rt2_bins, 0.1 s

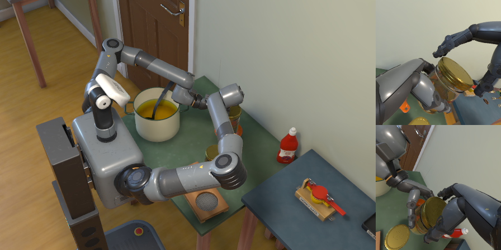R 568 16 354, 1 3 -100, 71 71 3, 96, tips 17 -12 122, 29 106 124, 6 107 124, -18 107 121. L 569 23 285, 12 -93 -35, -99 -15 4, 88, tips 17 4 123, 29 -103 124, 6 -98 125, -17 -97 122. Base. Camera -177 -966 1644, 32 57 -75, 88 -48 1

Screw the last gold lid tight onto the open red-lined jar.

0 128 128 128 128 128 128 39 128 129 128 128 125 128 128 124 128 128 124 128 128 128 128 128 128 128 63 128 128 128 128 128 128 128 128 128 128 128 128 128 128 128
